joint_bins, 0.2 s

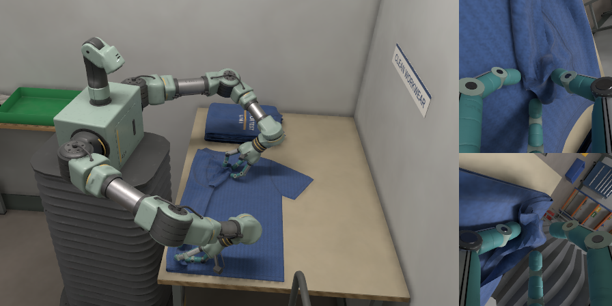R joints 87 27 -118 79 -100 133 -11, 359 -219 840, -83 -13 -55, -54 -9 84, 40, tips 0 -29 147, 24 14 146, -24 14 146. L joints 90 39 -114 80 162 -115 82, 411 262 833, -63 -10 -77, -76 -12 64, 42, tips 0 30 146, 25 -14 146, -25 -14 146. Torso joints 317. Base. Camera 680 -1142 1936, -16 80 -58, 97 22 4

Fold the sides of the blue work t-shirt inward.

129 128 128 129 128 128 128 70 128 129 128 127 127 128 129 128 127 128 127 128 127 128 128 128 75 128 128 128 127 129 128 129 128 128 128 128 128 128
